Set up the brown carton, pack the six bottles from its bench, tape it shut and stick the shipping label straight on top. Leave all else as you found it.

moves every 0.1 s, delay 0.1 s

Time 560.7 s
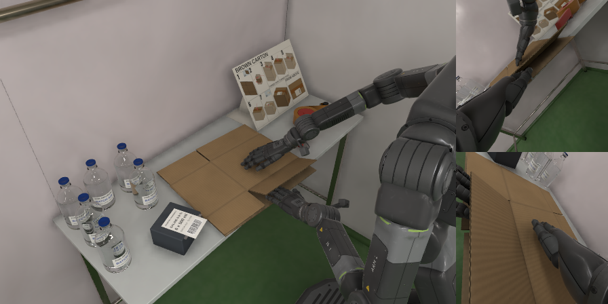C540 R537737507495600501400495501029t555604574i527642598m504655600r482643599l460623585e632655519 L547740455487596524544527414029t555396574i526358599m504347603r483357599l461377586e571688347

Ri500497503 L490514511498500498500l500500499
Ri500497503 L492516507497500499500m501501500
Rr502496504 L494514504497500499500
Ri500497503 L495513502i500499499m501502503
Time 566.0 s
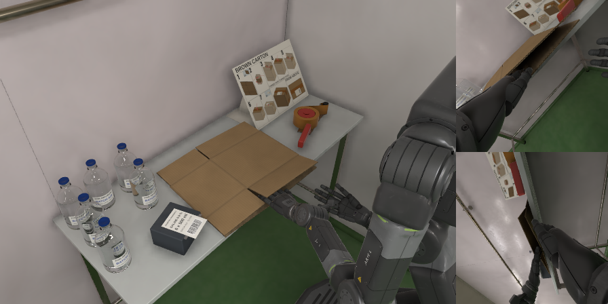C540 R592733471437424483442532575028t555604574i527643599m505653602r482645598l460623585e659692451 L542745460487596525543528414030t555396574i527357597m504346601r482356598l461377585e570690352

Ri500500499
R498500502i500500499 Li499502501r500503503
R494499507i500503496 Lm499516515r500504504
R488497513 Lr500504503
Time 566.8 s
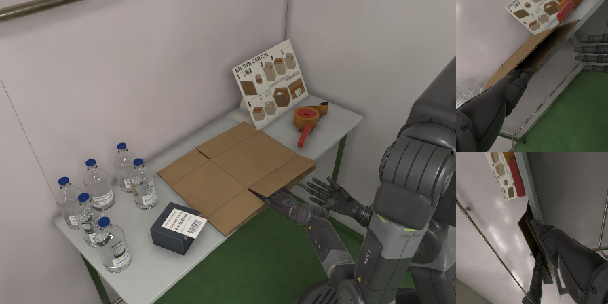C540 R583730480437424483442531575027t555604574i526640601m505653602r482645598l460623585e657692456 L542745460487596525543528414030t555396574i526357596m504346601r482356598l461377585e570690352

R491476511 L501511496493499496500
R494470505500501500500 L501512495492499495500
R491468504501502500500 L502513493490500494500i500501502r500503503
R484469505502503500500i501503496 L502515492489500494500r500502503
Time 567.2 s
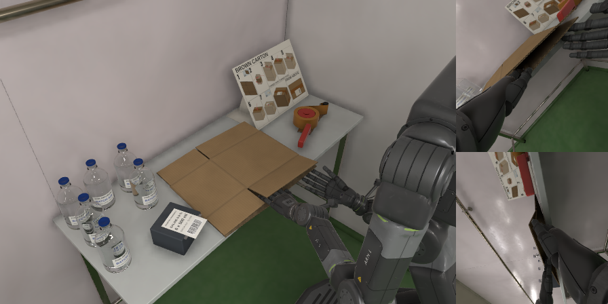C540 R580719483437424484443531576028t555604574i525641600m505653602r482645598l460623585e668691454 L543745460488596523543526414031t555396574i526356596m504345600r482355597l461377585e569690352

R477472505503504500500 Li500502503m500519517r501503503
R473473504505503498500i503502497 L502516493491499495500i501502503r501505505
R470476503508502495500i503498501 Li501503504m500521519r501505505
R470478502512502492500i504501497 Li501504505m500521520
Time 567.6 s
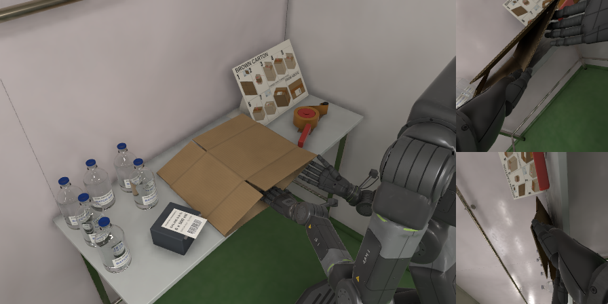C540 R570709484433428483448529581029t555604574i525643598m505653602r482645598l460623585e670690452 L543745460488597522543525413032t555396574i527355595m504344599r482354595l461377585e569690352

R469479500515502490500i503501497 Lm500522520r501505506
R470481499517502488500i503501496 Lm500523521r501506506
R472484499519502486500
R474486499521502485500i502499498m500499501 Li500504505m500524521r501506507
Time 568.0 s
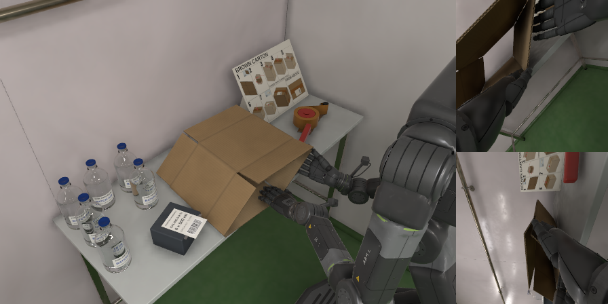C540 R558702484421446472456519588030t555604574i527645594m504655600r482645598l460623585e669690452 L543745460488597522544525413032t555396575i527355595m504344599r482354596l461377585e569690352

R474486499523502485500i502499499 Lm500524521
R474486499524501486500m501498503 Lm500525522r501506507
R473485501525501486500i501498502 Li501503504m500525522
R473484502525501487500i501498503 Lm500526522
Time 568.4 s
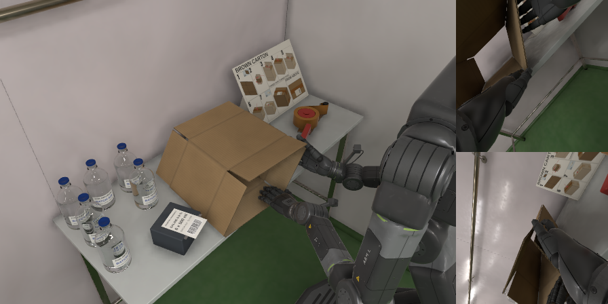C540 R548697483411476462461498592031t555604574i528645591m503655601r482645598l460623585e668691454 L543745460488597522543525414032t555396575i527355596m504345600r482354597l461377585e569690352

R472483502525500487500i501498504m502498503 Li501504504r501507507
R473486503525499487500i500498505 Li501504505m500527522
R476492504525498488500i498498504m504496505 Lt499499500m500527522
R479500505525497488500m504495506 Li501503503m500527522
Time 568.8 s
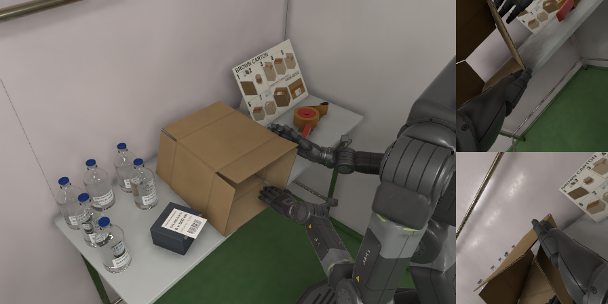C540 R537693484409507459458473587030t555604574i528643597m505655601r482645597l460623585e664691463 L543745460488597522543525414031t556396575i527356597m504346601r482355597l461377585e569690352

R482506505525496488500i499501500m501495505 Lt500499500i500504504
R484507506523495489500m500496503 Lt501500500m500527522
R488507505518495491500m499502497
R492506504512496493500m498504496r503498502 L502518492t499499500
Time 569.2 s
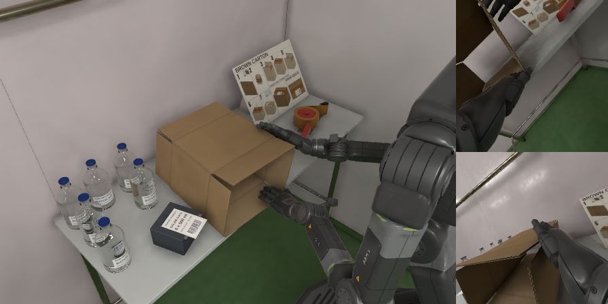C540 R532696487414533461449454573028t555604574i527644597m506650605r481646596l460623585e661689476 L543745460488597523543526414030t557397574i526357598m504346602r482356598l461377585e569690352

R495503501506498496500r503498503 Li501503502
R497501500r503498503 Li501503502r501505506
Lt501500500i501502501
Rr503497503 Lt500500501i501501500r501505505
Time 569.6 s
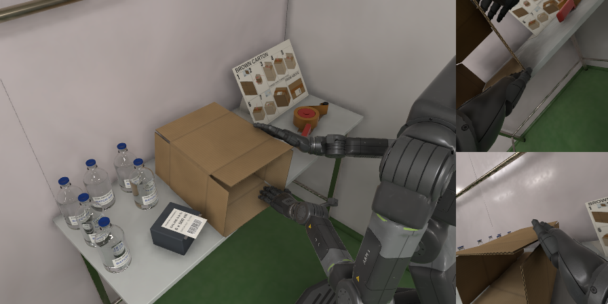C540 R531697487416538462447452570029t555604574i527644597m504653602r482646597l460623585e660688479 L543745460488597523543526414029t556396574i527357598m504347602r482356599l461377585e569690352

R497501500501498499500 Li501500499r501504505
R497503502505497496500 Lt501500500i501500498
R496505504510496492500r502498502 Lt500500499i501499497r501504504
R496507507515494488500 Li501498496m500527522
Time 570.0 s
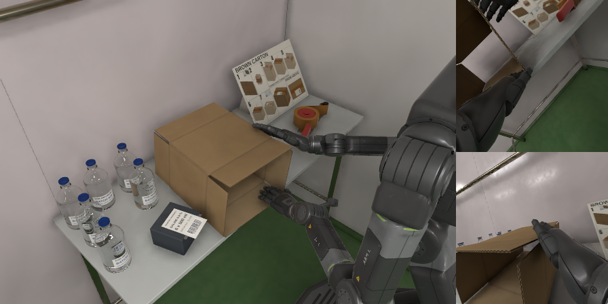C540 R531698488418543463444450566029t555604574i527644597m504653602r483645597l460623585e660687482 L543745460488597523543526414030t557397575i527357597m504346601r483355598l461377585e569690352

R495509508518493486500e492470558 Lt499500500i501498496
R495511509519493485500 L502517493t498499500i501497494r500504503
R496511508517494486500m499500500 L502514492t500500501i501497493m500528522r500504503
R498510506512495489500m498499501 L503506491493499495500t499500500i501497493
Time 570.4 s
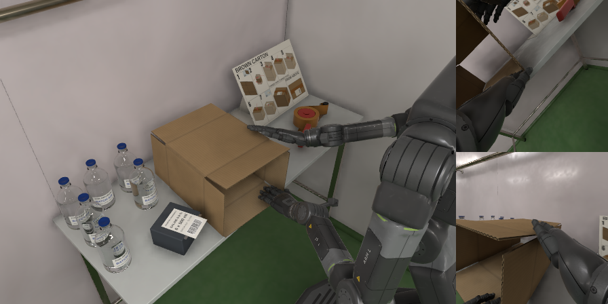C540 R530703492432568473429447546031t555604574i527644597m507656599r483644598l460623585e656674505 L543745460488597522543525414031t556396574i527354594m504346601r482355598l461377585e569690352

R498508504506497493500r500499501 L502498487496500497500t501500500i500500499r500504503
Rm495497504 L502492481500501498500t500500499i499502503r500503501
R499504499499499497500m495495506r500499502 L499489471503504500500i499504507m500524517r500498498
Rm494495506 L495492456506508502500t499500500i499502504m500519512
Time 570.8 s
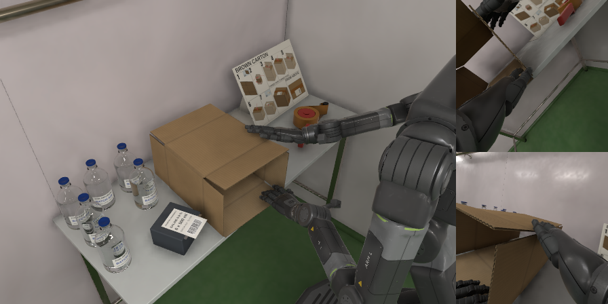C540 R530704493435572476426447540032t555604574i527644596m508658596r482644598l460623585e655671509 L543741455488596525542528414023t556396574i527355594m505361615r483360601l461377585e569688347

Rm494494507r501499501 L491494445508511501500i500501502m500510506
Rm494494507r502500500 L489493444511510497500m500504502r500498498
Rm494493508r502500500 L486489453513507491500m500487492
Rm494491510 L484486467514502482500m500480486
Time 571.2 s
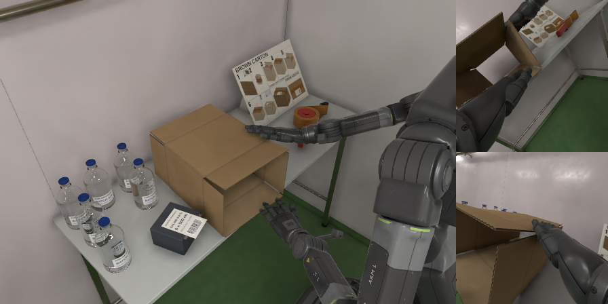C540 R530704493436573476425447540031t555604574i527644597m506657596r481645598l460623585e655670509 L539736433495590542531542415018t555396574i527356597m505371622r483356598l461377585e560673321

Rm494490511 L482483478514499475500m500481486
Rm494490512r504499500 L481482482514497472500
Rm494489512 L481482483514497472500m500491491
Rm493490511r504500500 L482483483514496472500
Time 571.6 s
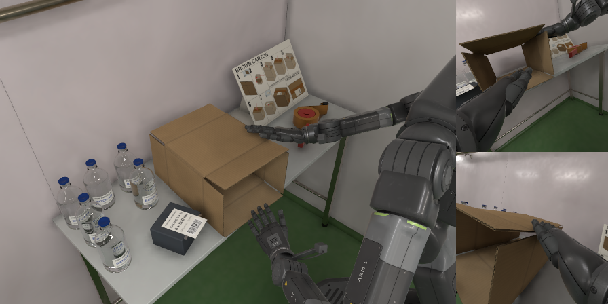C540 R530703493435573477426447540031t555604574i527644597m506657598r481644598l460623585e655670509 L533728425524576561550544425028t555396574i527356597m505351607r483355597l461377585e546661315

Rm493489512r504499502 L482484484514496472500e481484498
Rm493489512 L483484483514497471500e486489500
Rm493488513r505501500 L483484484515497471500e488492502
Rm493487513r505501499 L483484484515497472500e491496503
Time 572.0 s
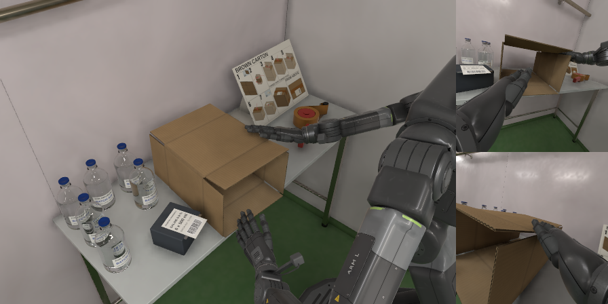C540 R530703493435573477426446540031t555604574i527644597m505656599r481644599l460623585e655671509 L527720418546546576570533437030t555396574i527356597m505347602r483355597l461377585e539656314

L484484485515497472500
Rm492486514 L485485485514497472500
Rm492486514r505502497 L486486487513497475500
L489489490510497480500
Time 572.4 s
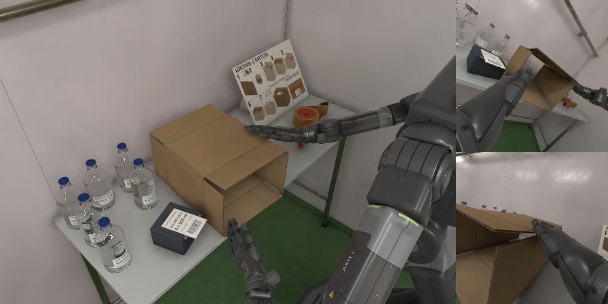C540 R530703493435572477426446540030t555604574i527644597m505655600r482643600l460623585e655671509 L520712411553510584583516446030t555396574i527356597m505347602r483355597l461377585e538656316

Rm492486514r505503496 L493492494507498486500
Rm492485514r505503495 L497496497
Rr505503495 L499499500501500498500
Rm491485514r505503494
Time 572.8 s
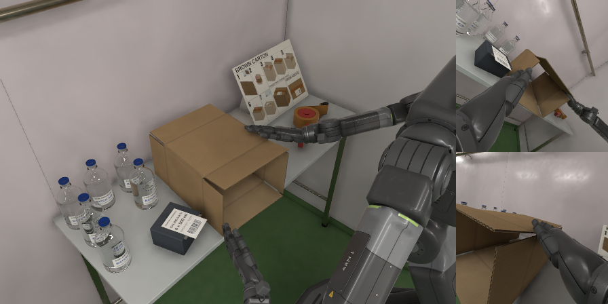C540 R530703493435572477426446540030t555604574i527644597m505655600r482643600l460623585e655671509 L519710409552498585585508448030t555396574i527356597m505347602r483355597l461377585e538656316

Rm491484514
Rr505503494
Rm492484515r504501496 L499499502
Rm492484515r503501497 L496491506496500499500
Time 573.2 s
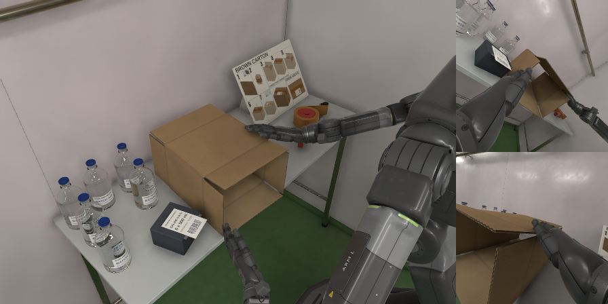C540 R530703493435572477426446540030t555604574i527644597m504654600r483646595l460623585e655671509 L519710409552497585585508448030t555396574i527356597m505347602r483355597l461377585e538656316

L491482511492500497500
Rm493483516r502501500 L481478523490500496500
L471481537491500495500
L463487548493500495500
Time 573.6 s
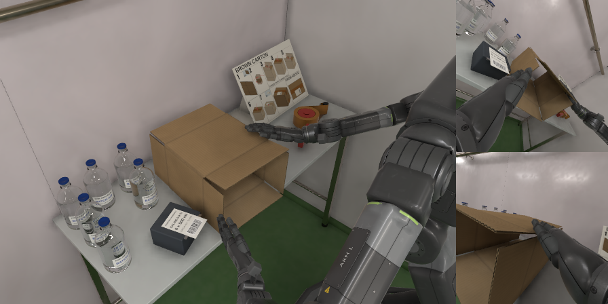C540 R530703493435572477426446539030t555604574i527644597m502654601r485647592l460623585e655671509 L513703416552504585585499448030t555396574i527356597m505347602r483355597l461377585e534650314

Rm495483515r500499502 L460492552494499496500
Rr499499503 L460497553496499498500
Rm496483515r499498503 L460499553
R499508498494500497500r499498503 L464501550501500501500
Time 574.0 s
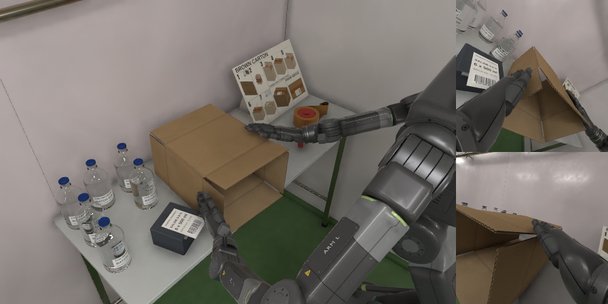C540 R530702493434572477426445539029t555604574i527644597m502653602r484648593l460623585e655671509 L495701440553507585585492448030t555396574i527356597m505347602r483355597l461378585e523655331

R498506496492500499500r499498503 L469503545501500502500l499500500
R494502493486502504500m497484514r498498504 L480502532
R489497489479503509500 L489500519
R488494487474504512500r499496505 L497500508
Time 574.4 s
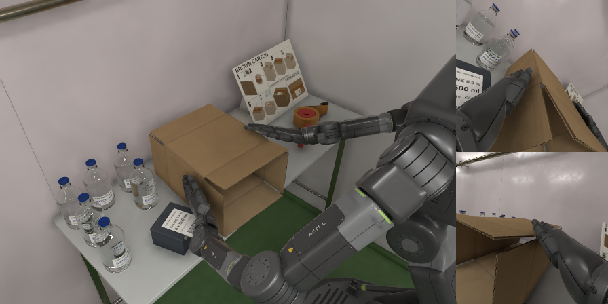C540 R527700491427561469433445550027t555604574i527644597m503649606r482647596l460623585e656678500 L486701454553506585585494448030t555396574i527356597m505346601r483355597l460378585e518659346

R488491487472505514500m497489510r499498503 L500499504
R491490490471505514500m498491508 L502499503m499501502
R494489493470504514500m499492507 L502499502500500499500m499502502
R496491496469504514500m500494504r501497503 Lm499502502
